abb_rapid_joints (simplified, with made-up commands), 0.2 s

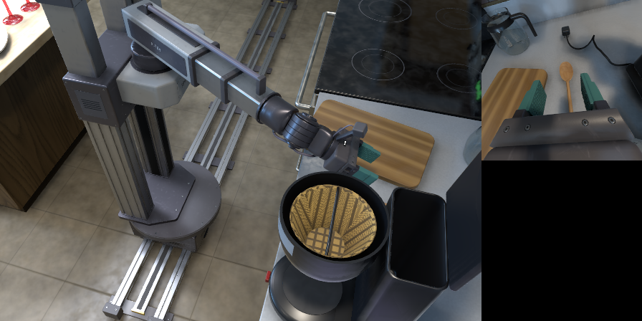R joints 31 94 94 50 -37 124, 723 -304 131, 92 -1 -39, -1 -100 0, 60. Torso joints 646. Camera 605 -955 855, -18 62 -76, 96 28 -1
MoveAbsJ [30.9,94.0,94.0,50.0,-37.4,123.8], v10, fine, tool0;
g_MoveTo 60.4;
Set_torso [646.0];

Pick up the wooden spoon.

MoveAbsJ [31.0,93.4,93.4,51.5,-36.9,122.6], v150, fine, tool0;
Set_torso [618.3];
